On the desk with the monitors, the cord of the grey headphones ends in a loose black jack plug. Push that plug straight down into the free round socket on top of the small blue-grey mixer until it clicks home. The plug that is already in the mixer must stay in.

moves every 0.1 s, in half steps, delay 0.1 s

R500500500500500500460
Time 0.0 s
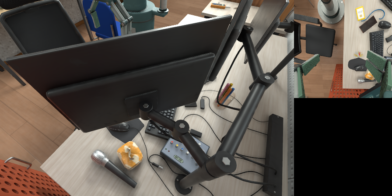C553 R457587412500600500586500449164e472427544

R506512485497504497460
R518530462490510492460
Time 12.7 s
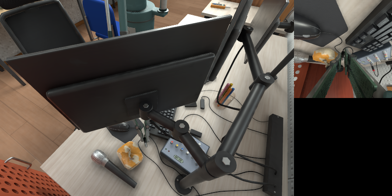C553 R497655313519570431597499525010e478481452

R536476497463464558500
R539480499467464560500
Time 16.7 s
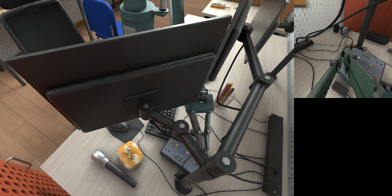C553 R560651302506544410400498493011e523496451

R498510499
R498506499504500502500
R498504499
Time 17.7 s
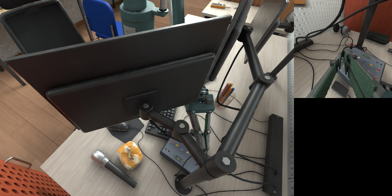C553 R560650302506546411400498493010e522495451

hold
hold
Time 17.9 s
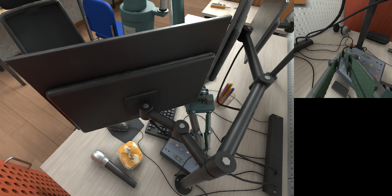C553 R560650302506546411400498493020e522495451

hold
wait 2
R497492512489500500500
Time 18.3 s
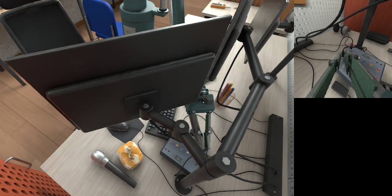C553 R560650302505546411400498493018e522495451

R498482527477500499500
R499478539475498498500
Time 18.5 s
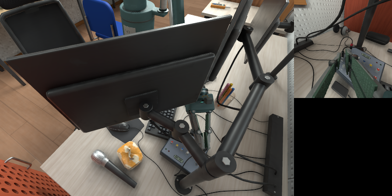C553 R560650303506543410400498493018e523495451

R498482547479496498500
R498484564483494499500
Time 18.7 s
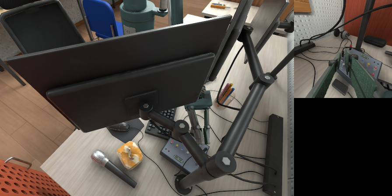C553 R560647307506534406400498492018e524496451

R498488575486494498500
R498490573492494499500
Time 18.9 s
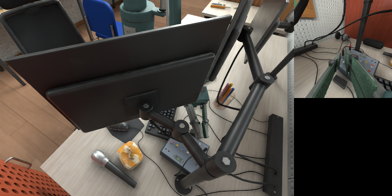C553 R559645314509527404401498490018e525496452

R497494559497494501500
R499496534
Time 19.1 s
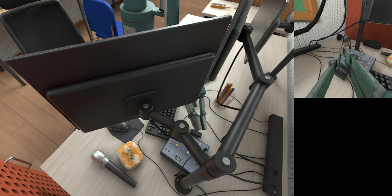C553 R559644322511524403401498488018e525495453

R499500508
hold
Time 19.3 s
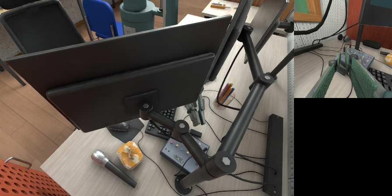C553 R559644327513523404401498486018e525494453

hold
hold
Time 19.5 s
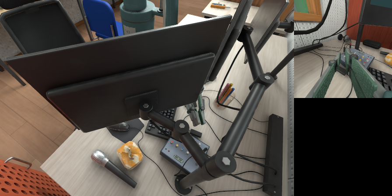C553 R559644327513523404401497486018e525494454

hold
hold
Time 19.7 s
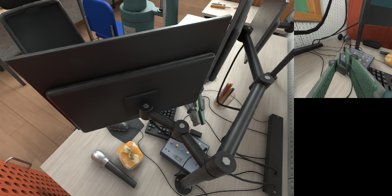C553 R559644327513524404401497486018e525493454

hold
hold
